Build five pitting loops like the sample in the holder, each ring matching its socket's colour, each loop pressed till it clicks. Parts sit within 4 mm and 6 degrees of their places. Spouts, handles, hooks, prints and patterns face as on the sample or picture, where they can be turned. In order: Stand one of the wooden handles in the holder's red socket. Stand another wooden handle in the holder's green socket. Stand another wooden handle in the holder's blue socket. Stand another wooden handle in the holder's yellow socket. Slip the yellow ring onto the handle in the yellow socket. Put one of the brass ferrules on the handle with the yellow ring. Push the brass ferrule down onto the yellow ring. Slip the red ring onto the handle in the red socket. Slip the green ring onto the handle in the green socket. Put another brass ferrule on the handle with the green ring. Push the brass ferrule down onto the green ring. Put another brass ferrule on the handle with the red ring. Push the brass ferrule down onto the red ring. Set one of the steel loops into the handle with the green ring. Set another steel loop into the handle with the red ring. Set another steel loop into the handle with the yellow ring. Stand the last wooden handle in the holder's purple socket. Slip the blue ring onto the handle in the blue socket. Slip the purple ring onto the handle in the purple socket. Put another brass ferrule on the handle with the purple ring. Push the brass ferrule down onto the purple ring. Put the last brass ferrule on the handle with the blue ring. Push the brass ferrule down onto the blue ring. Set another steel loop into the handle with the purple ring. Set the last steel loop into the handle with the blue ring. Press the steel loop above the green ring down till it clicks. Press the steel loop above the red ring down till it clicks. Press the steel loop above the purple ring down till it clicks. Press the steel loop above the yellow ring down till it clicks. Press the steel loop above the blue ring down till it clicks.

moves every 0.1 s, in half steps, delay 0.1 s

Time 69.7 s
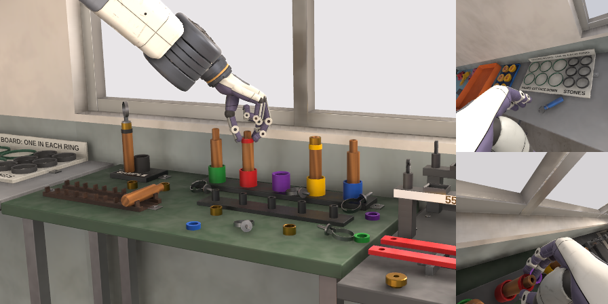C513 R507574626502600500599498514021t514525625i524562626m506562626r490541558l478541554e480522538 L344518615500600500523500403096t515512623i521394624m504394625r487393622l472396602e300514541

Rt501494500i500508500m500510500r500499503l500500502
Rt501499500r500499504l500500503
Rm500504500r500499504
Rr500500504
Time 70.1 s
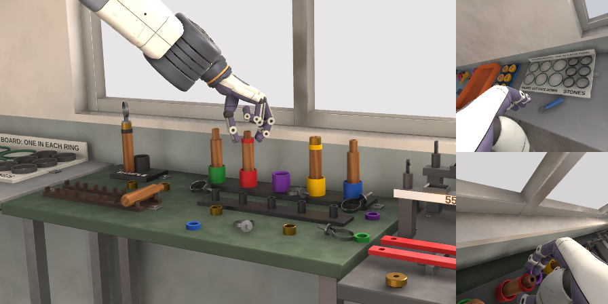C513 R507574626502600500599498514035t515520625i524570625m506571626r490541561l478541555e480523538 L344518615500600500523500403096t515512623i521394624m504394625r487393622l472396602e300514541

R501490496500502500500i500501500m500501499r500500502l500500502
R505474488500504500500r500500502
R514470474500512500500t500499500r500500502l501498503
R526480454500524500500
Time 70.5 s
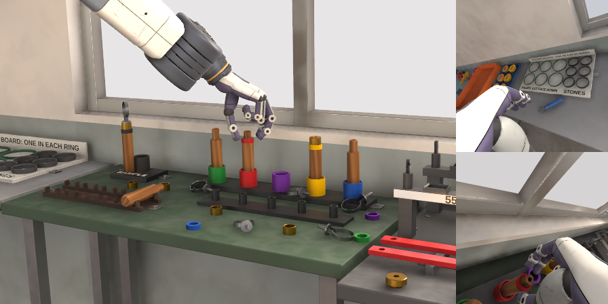C513 R507572625502600500599498513035t515522625i524572625m506572625r490540564l478541558e481522538 L344518616500600500523500403096t515512623i521394624m504394625r487393622l472396602e300514541

R533496440500534500500e520498474
R538506431498540500500
R540512428498542500500
R539516426500542500500
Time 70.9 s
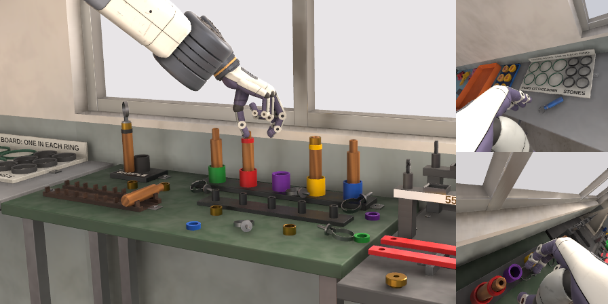C513 R513570614502600500600498492036t515521625i524572625m506573625r491540566l479539560e485522532 L344518615500600500523500403096t515512623i521394624m504394625r487393622l472396602e300514541

R539516426500540500500
R539518426500542500500
R540518428498542500500
R538520429498540500500
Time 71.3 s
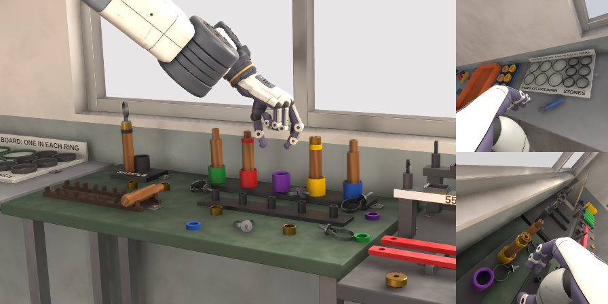C513 R521573599502600500593498464036t515521625i524572625m506573625r491540566l479539560e487524526 L344518615500600500523500403096t515512623i521394624m504394625r487393622l472396602e300514541

R538518429500540498500e510502473
R538518429500542498500
R540516428500542500500
R539518426498542500500
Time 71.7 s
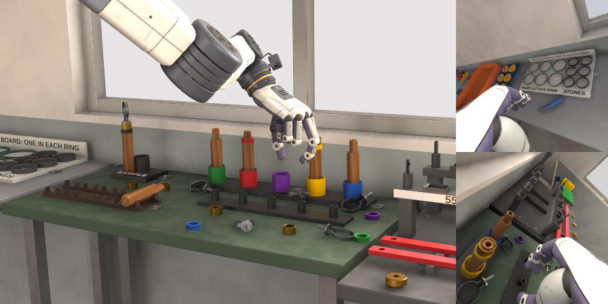C513 R529577585502600499580498439036t515521625i524572625m506573625r491540566l479539560e488525520 L344518616500600500523500403096t515512623i521394624m504394625r487393622l472396602e300513541

R540518428498540500500
R538518429500540500500
R538518429500542500500
R537520427500542498500
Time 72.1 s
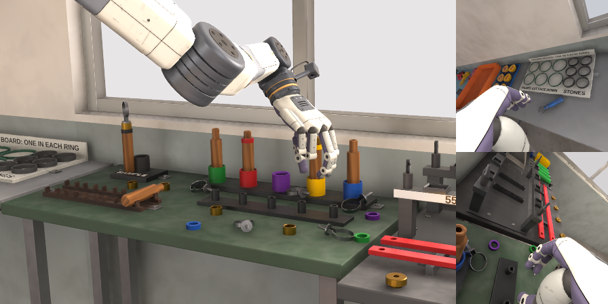C513 R537581571501600498559498419036t515521625i524572625m506573625r491540566l479539560e489526516 L344518616500600500523500403096t515512623i521394624m504394625r487393622l472396602e300514541

R538520429498540499500
R538524429498540500500
R538526431500542500500
R537532433500540500500
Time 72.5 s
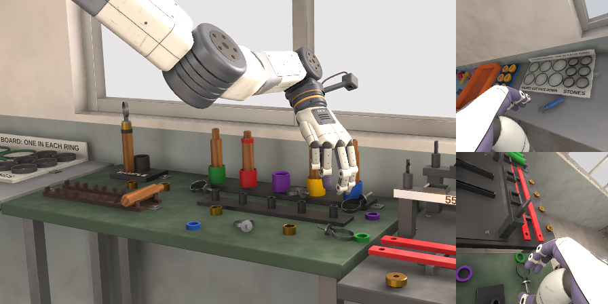C513 R544585556501600498534498406036t515521625i524572625m506573625r491540566l479539560e489526513 L344518615500600500523500403096t515512623i521394624m504394625r487393622l472396602e300514541

R533536440500538498500
R527540450500534498500
R520542464500530500500
R512538481500522500500
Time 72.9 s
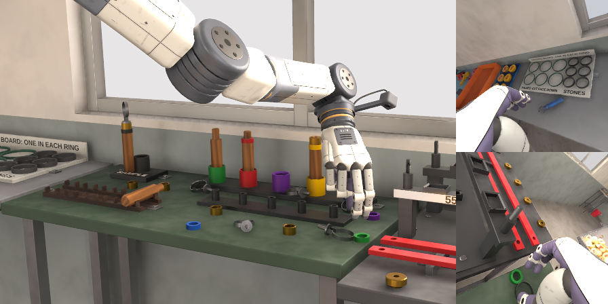C513 R551592544500600498508498400036t515521625i524572625m506573625r491540566l479539560e490524515 L344518615500600500523500403096t515512623i521394624m504394625r487393622l472396602e300514541

R506530492500512500500
R501516498500506498500
hold
R500500498
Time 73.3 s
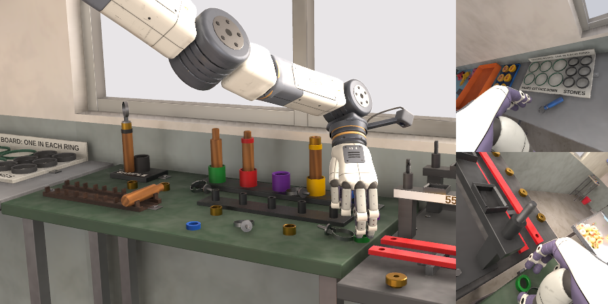C513 R552598541500600498497498400036t515521625i524572625m506573625r491540566l479539560e491520522 L344518616500600500523500403096t515512623i521394624m504394625r487393622l472396602e300514541

hold
R500500500
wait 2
R498500500
hold
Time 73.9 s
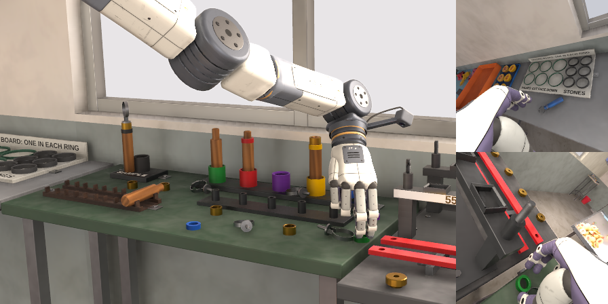C513 R552598541500600498496498400036t515521625i524572625m506573625r491540566l479539560e491521522 L344518616500600500523500403096t515512623i521394624m504394625r487393622l472396602e300514541

hold
hold
R502510501
R502518501t500506500i500495500m500496500
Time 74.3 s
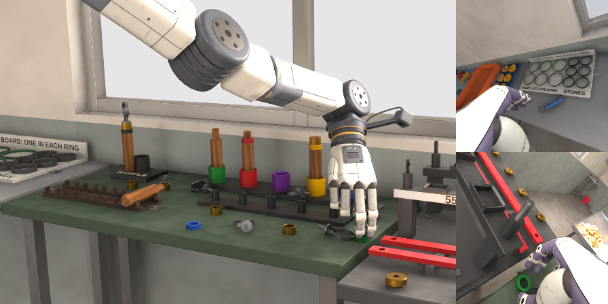C513 R552598541500600498496498400036t515521625i524572625m506573625r491540566l479539560e491521522 L344518615500600500523500403096t515512623i521394624m504394625r487393622l472396602e300514541

R500518502
R500512500t500506500i500494500m500496500
R500506500t500505500i500494500m500496500
Rt500505500i500494500m500496500
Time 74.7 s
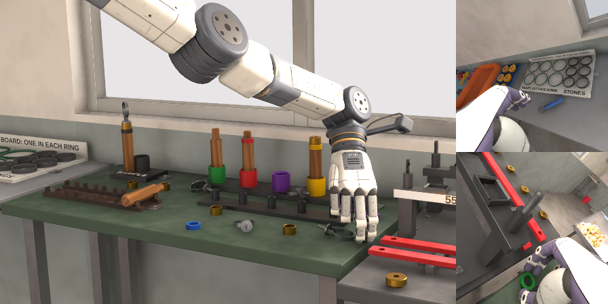C513 R553601541500600498496498400026t514526625i524566626m506568625r491540566l479539560e491519526 L344518616500600500523500403096t515512623i521394624m504394625r487393622l472396602e300513541

Rt501506500i500494500m500496501
Rt500501499i499500499m500496500
Ri499500499m500495500
Rt501506499i499496499m500499499
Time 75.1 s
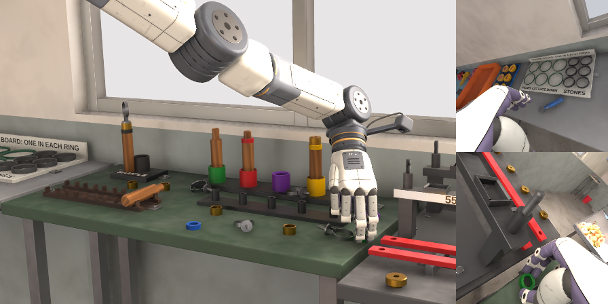C513 R553601541501600498496498400021t514527625i524563626m506564626r491540566l479539560e491518527 L344518615500600500523500403096t515512623i521394624m504394625r487393622l472396602e300514541

Rt501511498i499493499m500498499r500500499l500500499
R496494501499498502500t502514497i499492499m500497498r500500497l500500497
R489474507499494502500t502513497i499494498l501500497
R476454520500484500500t502511498r500500497
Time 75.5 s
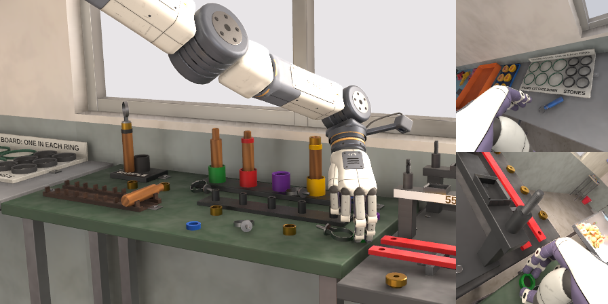C513 R552600542500600498497498400019t514529625i524562626m506564625r491540564l479539558e491519526 L344518616500600500523500403096t515512623i521394624m504394625r487393622l472396602e300514541

R454444532500472500500t501510498i499494498r499500497l501500497e492542419
R437442545500464500500t501509498m500497499e491534432
R427444555500460500500r500500497l500500498e490524451
R425446562500458500500l500501498e505502464
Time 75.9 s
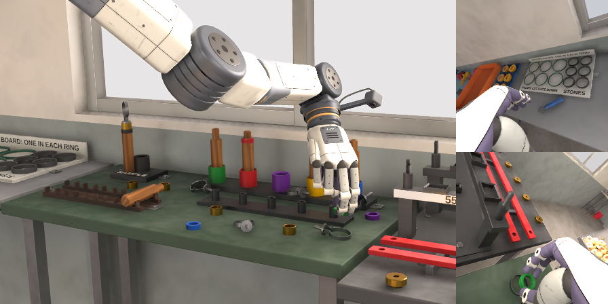C513 R543589549501600498517498401019t514529625i524562626m506564625r490540561l479539555e489527512 L344518615500600500523500403096t515512623i521394624m504394625r487393622l472396602e300513541

R426448566500458502500r500501498e538464472
R425450564500458502500t502508498l500501499e557438488
R423454564499458502500r499501499e549436506
R425456570499458502500i499495499r500501499e535444526
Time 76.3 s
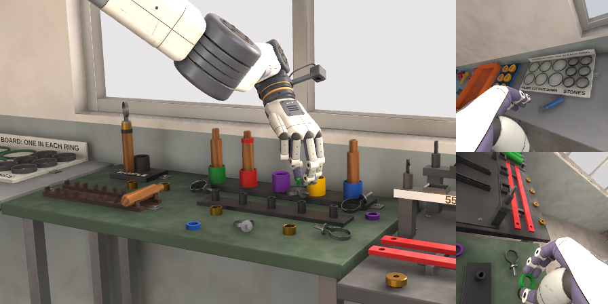C513 R528579561502600498544497410019t514528625i524562626m506564625r490541559l479540553e494522506 L344518615500600500523500403096t515512623i521394624m504394625r487393622l472396602e300514541

R429460578500458502500r500501500e520458540
R434462582500458502500e508470549
R439466587500458502500e498480556
R444472590500458502500e486492561
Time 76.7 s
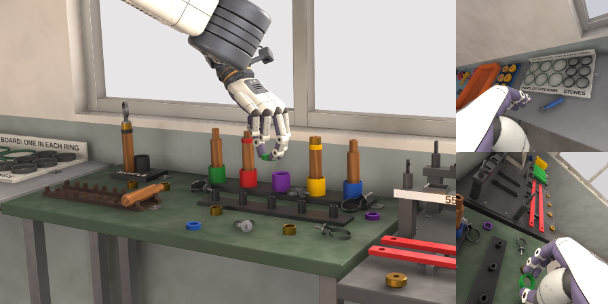C513 R514571577502600498569497427020t514528625i524562626m506564625r490542559l479540553e499513513 L344518616500600500523500403096t515512623i521394624m504394625r487393622l472396602e300514541

R449478595500458502500e477500564
R452482598500458500500
R457486601502458500500
R460488603502456500500
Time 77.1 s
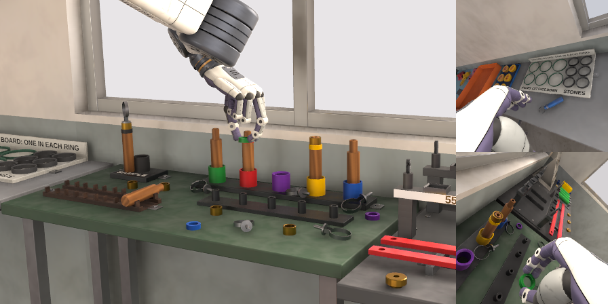C513 R504567596502600498587497450020t514528625i524562626m506564625r490542559l479540553e495513526 L344518615500600500523500403096t515512623i521394624m504394625r487393622l472396602e300513541

R462490602500458500500
R464492602500458500500
R464494604502458500500t500508498m500498499
R464496597502460500500
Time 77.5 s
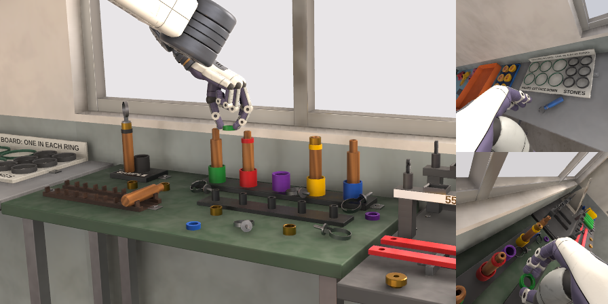C513 R496565617502600498597497478020t514528625i524562626m506564625r490542559l479540553e486514540 L344518615500600500523500403096t515512623i521394624m504394625r487393622l472396602e300514541

R467500591502464501500
R473506573502470501500
R480516552502478500500
R489516532500486500500
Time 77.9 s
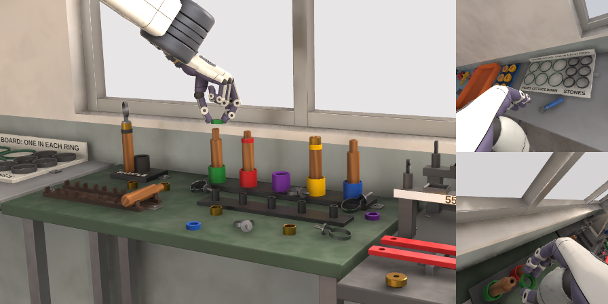C513 R490565633502600499600498501020t513529625i524562626m506565625r490542559l479540553e478513550 L344518616500600500523500403096t515512623i521394624m504394625r487393622l472396602e300514541

R495510514500494500500
hold
hold
hold
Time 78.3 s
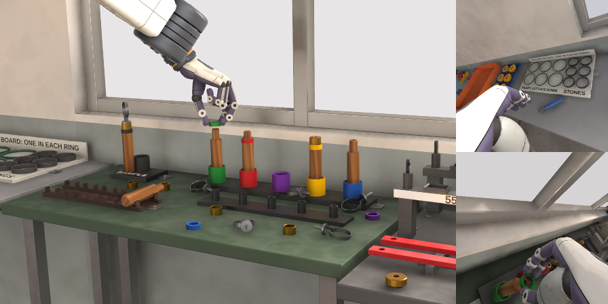C513 R489567636502600499600498505020t513529625i524562626m506565625r490542559l479540553e475513553 L344518616500600500523500403096t515512623i521394624m504394625r487393622l472396602e300514541

hold
hold
R501502498
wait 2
Rt502508498m500497499
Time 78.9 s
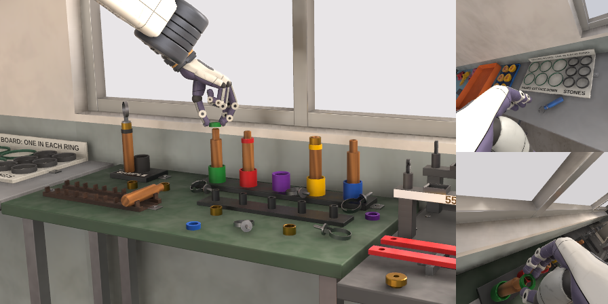C513 R489567636502600500600498505020t513529625i524562626m506565625r490542559l479540553e475513552 L344518615500600500523500403096t515512623i521394624m504394625r487393622l472396602e300514541

hold
hold
R501502504502500501500
R503506505505500503500
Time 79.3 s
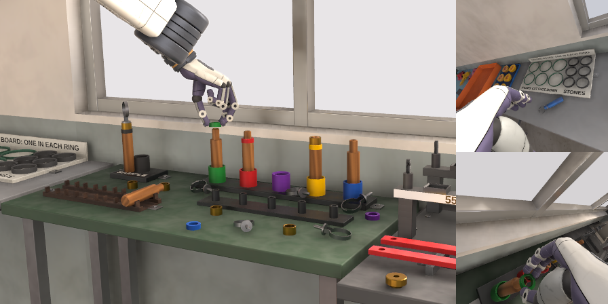C513 R489567636502600500600498505020t514529624i524562626m506565625r490542559l479540553e475513552 L344518615500600500523500403096t515512623i521394624m504394625r487393622l472396602e300514541

R503510503505500503500
R500512500
R500518500e500500500
R500524500
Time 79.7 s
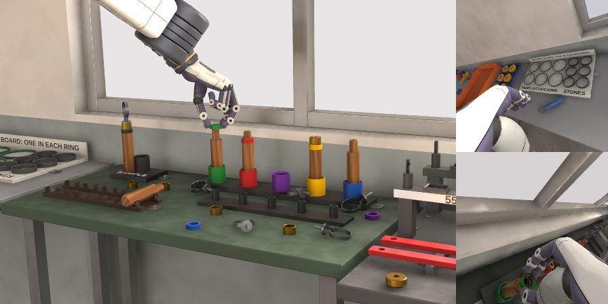C513 R490568637501600502600499505020t514529624i524562626m506565625r490542559l479540553e475514552 L344518615500600500523500403096t515512623i521394624m504394625r487393622l472396602e300514541

R500526500
R498524500t502505499i500495498
R500516500t501502500i500498500m500499500
R500508500t500499500i500501500m500501500
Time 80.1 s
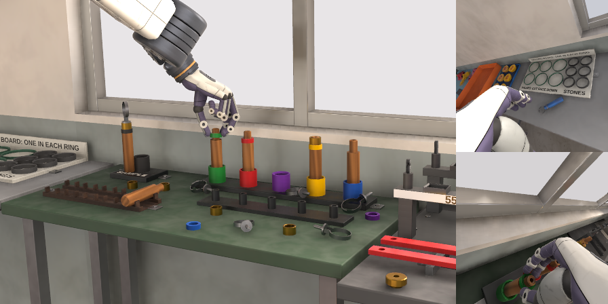C513 R490573637501600502600499505020t514528624i524562626m506564625r490542559l479540553e474515552 L344518615500600500523500403096t515512623i521394624m504394625r487393622l472396602e300514541

Rt500497500i499504500m500504500
R500502500t500495500i499506500m500506500
Rt500494499i499510499m500507500r500499503l500499502
Rt501497499i500506499m500503500r500498503l500499504
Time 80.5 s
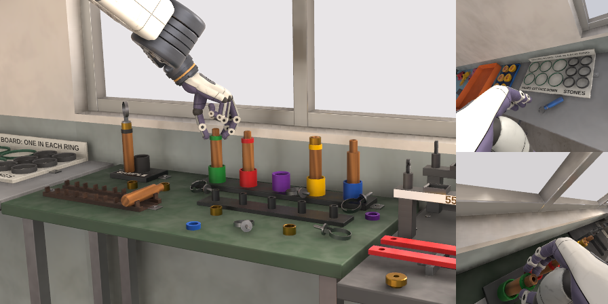C513 R490574637501600502600499505027t514525625i524566626m506568625r490542559l479540553e474515552 L344518615500600500523500403096t515512623i521394624m504394625r487393622l472396602e300514541

Rt501499500r500498504
R500488500r500499503l500500503
R500466500
R492444500500498500500t500501500i500499500r500501503l500500502
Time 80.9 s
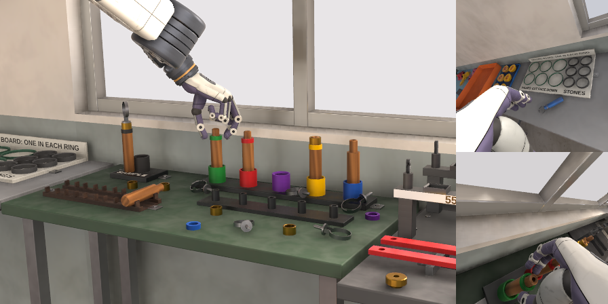C513 R490574637501600502600499505034t515522624i524572625m506571625r490539563l478539557e474515552 L344518615500600500523500403096t515512623i521394624m504394625r487393622l472396602e300514541

R478426501r500500502
R451442502498496500500r500500502
R422482503498496500500r500500501
R404526503498496500500l501500501
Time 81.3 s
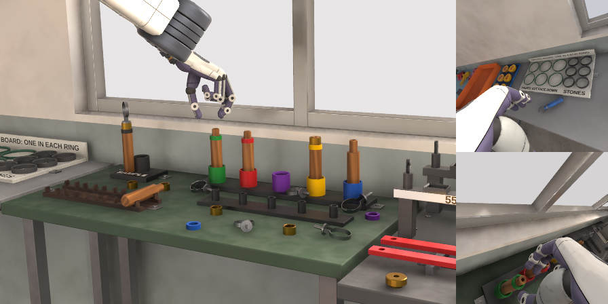C513 R485562637501600502600499507033t515523624i524571625m506571625r490540566l478539559e476512552 L344518615500600500523500403096t515512623i521394624m504394625r487393622l472396602e300514541

R404556503498496500500e451526516
R410572504498496500500
R414578503498496500500
R416578502498496500500
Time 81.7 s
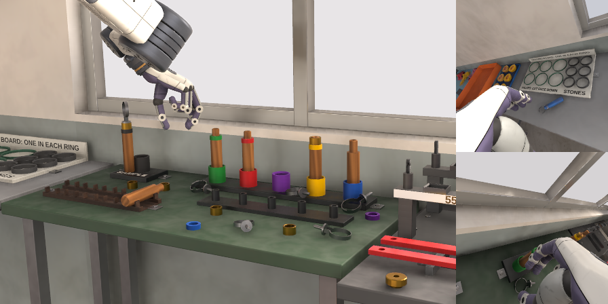C513 R467570638501600501600499510033t515523624i524571625m506571625r490540566l479539560e467517555 L344518616500600500523500403096t515512623i521394624m504394625r487393622l472396602e300513541

R416578502500496500500
R422574503500496500500
R433570502500496500500
R449560502500496500500
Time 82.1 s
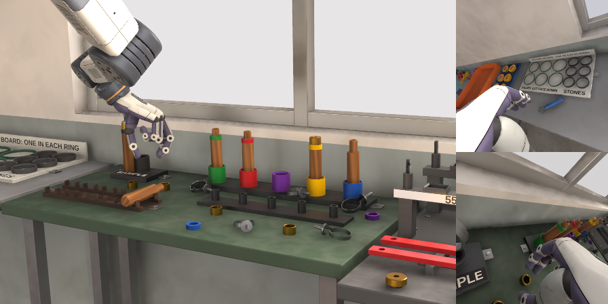C513 R450586638500600500599500512033t515523624i524571625m506571625r490540566l479539560e453523558 L344518615500600500523500403096t515512623i521394624m504394625r487393622l472396602e300513541

R463550501
R480534501
hold
hold
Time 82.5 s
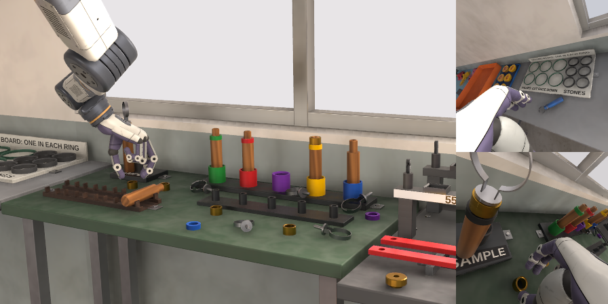C513 R442596639500600500599500514033t515523624i524571625m506571625r490540566l479539560e443525559 L344518615500600500523500403096t515512623i521394624m504394625r487393622l472396602e300513541

R500500500
hold
R500502500
R500512500498500500500
R500522500t500505500i500496500m500495500
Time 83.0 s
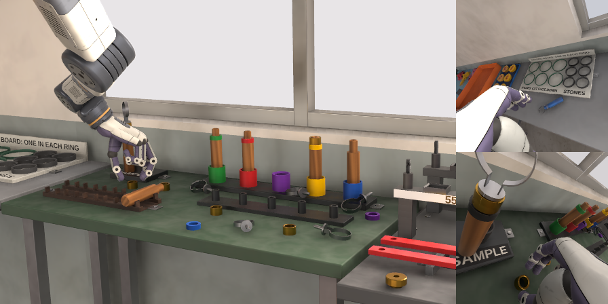C513 R442597639500600500599500514033t515523624i524571625m506571625r490540566l479539560e443525559 L344518615500600500523500403096t515512623i521394624m504394625r487393622l472396602e300514541

R500522500
R500514502t500505500i500496500m500495500
R500506502t500504500i500496500m500495500
R500504500t500504500i500496500m500495500
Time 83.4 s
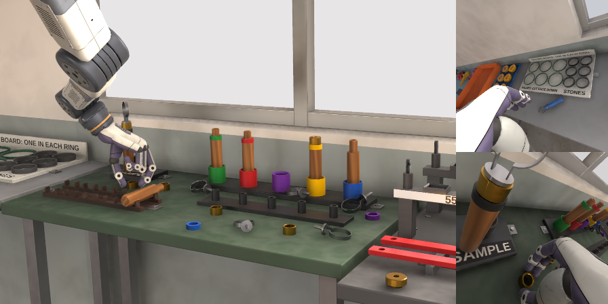C513 R442601639500600499599500514024t515527624i524567625m506566625r490540566l479539560e440524560 L344518616500600500523500403096t515512623i521394624m504394625r487393622l472396602e300514541

Rt500504500i500496500m500495500
Rt500499500i500496500m500495500
Rt500504499i500499500m500498499r500500499l500500499
Rt501513496i499496498m500496497r500500497l500500498
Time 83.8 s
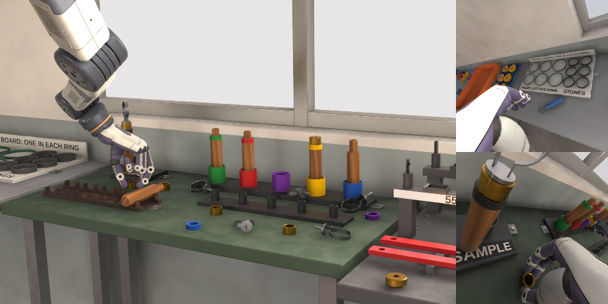C513 R442601639500600499599500514018t515529625i524563625m506561626r490540566l479539560e439524560 L344518615500600500523500403096t515512623i521394624m504394625r487393622l472396602e300513541

Rt502521493i499494497m500494496l500500497
R500488500500498500500i499492497m500492496r500500497
R502464500i498490497m500492497r500500497l501500497
R510436500500496500500i498489497r500500497e553496491
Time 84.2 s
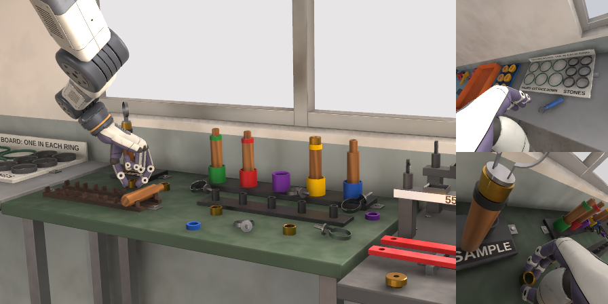C513 R442599639500600499599500515014t515533623i524564625m506561624r490540563l479539557e440525560 L344518616500600500523500403096t515512623i521394624m504394625r487393622l472396602e300514541

R522416499500492500500r500500497l500501498e572490490
R539406499500488500500r500500497l500500498
R559406498500486502500
R581416496500486500500r500501498l500501498
